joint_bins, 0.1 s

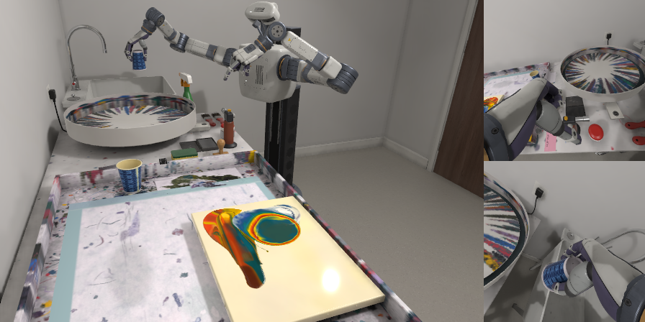R joints 119 68 -88 98 -109 100 -122, 538 -436 1078, 0 0 -100, 82 -57 0, 52, tips 15 11 125, 21 76 126, 4 80 125, -13 75 122, -28 90 109. L joints 96 69 -60 112 99 -74 45, 497 226 1091, -1 -44 -90, -98 18 -8, 34, tips 15 12 123, 20 -38 68, 6 -37 69, -13 -107 122, -19 -35 59. Torso joints 553. Base. Camera 1499 1237 1366, -65 -63 -42, -70 72 1

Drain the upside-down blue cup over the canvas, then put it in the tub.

128 128 128 127 128 128 128 98 128 128 128 128 128 128 128 128 128 128 128 128 128 128 128 128 128 128 127 128 128 128 92 128 128 128 128 128 128 128 128 128 128 128 128 128 128 128 128 121 114 130
